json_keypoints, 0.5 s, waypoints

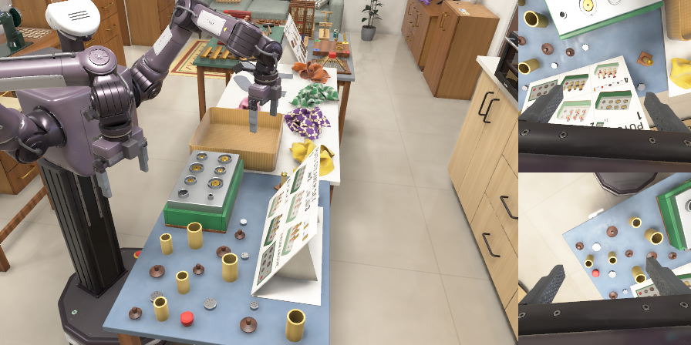R 404 -190 354, 0 0 -100, 0 100 0, 110. L 545 226 367, -1 0 -100, 0 100 0, 110. Base. Camera 1053 -717 937, -39 71 -58, 87 50 3
{"right": {"points": [404.7, -190.5, 473.9, 404.1, -255.4, 353.8, 404.1, -125.4, 353.9]}, "left": {"points": [546.0, 225.9, 486.6, 545.4, 291.0, 366.7, 545.3, 161.0, 366.6]}, "base": [0.0, 0.0, 0.000]}

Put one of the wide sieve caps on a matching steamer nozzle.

{"right": {"points": [400.0, -189.5, 475.7, 399.9, -254.5, 355.6, 400.0, -124.5, 355.7]}, "left": {"points": [541.2, 226.9, 488.6, 541.2, 292.0, 368.7, 541.1, 162.0, 368.6]}, "base": [10.8, -2.9, 0.000]}
